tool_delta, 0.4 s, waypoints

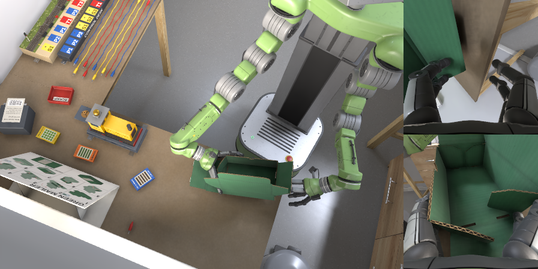R 156 1434 423, 88 28 -39, -41 2 -91, 126, tips 19 -75 146, 18 107 124, -18 91 137, -18 -68 149. L 362 1402 317, -78 62 -10, 62 75 -25, 77, tips 18 47 147, 18 -46 147, -18 -54 147, -18 47 147. Base. Camera 2281, 2 92 38, 100 -2 0

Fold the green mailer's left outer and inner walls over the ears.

R503504505505499497500t500482487i500490507m500501496r500479488 L491518516508503500526t500500500i500474496m500506500r500500500 B500500500
